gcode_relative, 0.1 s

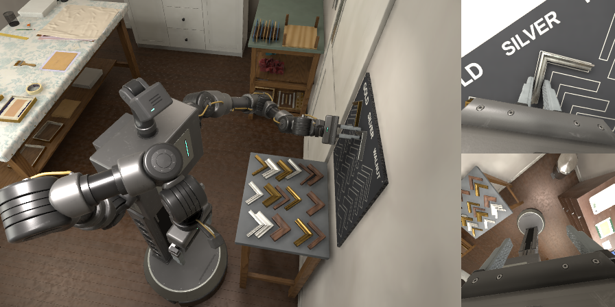R 393 -233 1476, 0 0 -100, 0 -100 0, 110. L 658 452 1353, 97 15 18, 24 -67 -71, 20. Base. Camera 622 -438 2198, -31 53 -79, 87 49 -1

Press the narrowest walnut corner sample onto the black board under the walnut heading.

G4 P0
